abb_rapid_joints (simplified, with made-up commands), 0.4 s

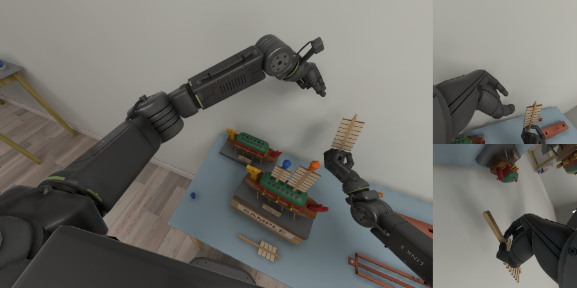R joints 14 59 -46 98 -115 -28 64, 565 -290 240, 95 -18 24, 22 96 -14, 0, tips 15 30 91, 16 46 92, 5 38 53, -8 37 47, -18 35 43. L joints 74 6 -61 72 66 -52 68, 609 -162 417, -18 -77 -61, -98 17 8, 11, tips 13 -22 104, 13 -56 105, 6 -36 62, -9 -34 56, -18 -33 50. Torso joints 852. Base. Head 15 52. Camera 127 17 715, 59 16 -79, 25 -97 0
T_ROB_R: MoveAbsJ [13.6,59.3,-45.7,97.9,-115.2,-28.0,64.3], v10, fine, tool0;
T_ROB_R: g_MoveTo 0.0;
T_ROB_R: Set_thumb [14.7,29.9,90.7];
T_ROB_R: Set_index [16.1,46.3,91.6];
T_ROB_R: Set_middle [5.5,38.0,52.8];
T_ROB_R: Set_ring [-8.4,36.6,46.9];
T_ROB_R: Set_little [-18.3,34.9,43.0];
T_ROB_L: MoveAbsJ [73.5,6.4,-60.8,72.3,65.6,-51.8,68.1], v10, fine, tool0;
T_ROB_L: g_MoveTo 11.3;
T_ROB_L: Set_thumb [12.7,-22.4,104.3];
T_ROB_L: Set_index [12.6,-56.2,105.5];
T_ROB_L: Set_middle [5.5,-36.3,62.5];
T_ROB_L: Set_ring [-8.6,-34.0,55.8];
T_ROB_L: Set_little [-17.9,-32.8,50.5];
Set_torso [852.1];
Set_base [0.0,0.0,0.0];
Set_head [14.5,52.1];

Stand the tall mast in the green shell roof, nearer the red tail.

T_ROB_R: MoveAbsJ [26.0,59.9,-56.0,94.4,-131.1,-27.6,72.8], v150, fine, tool0;
T_ROB_R: Set_thumb [17.2,42.4,83.7];
T_ROB_R: Set_index [18.6,34.3,83.1];
T_ROB_R: Set_middle [5.5,38.0,52.7];
T_ROB_R: Set_ring [-8.5,36.4,47.0];
T_ROB_R: Set_little [-17.8,34.4,43.5];
T_ROB_L: MoveAbsJ [72.2,3.4,-62.2,70.6,62.7,-49.9,69.7], v80, fine, tool0;
T_ROB_L: g_MoveTo 11.4;
T_ROB_L: Set_thumb [12.9,-22.2,104.4];
T_ROB_L: Set_index [12.4,-56.4,105.4];
T_ROB_L: Set_middle [5.5,-36.3,62.8];
T_ROB_L: Set_ring [-8.6,-33.6,55.5];
T_ROB_L: Set_little [-17.7,-32.7,50.5];
Set_base [-0.1,-0.2,0.0];
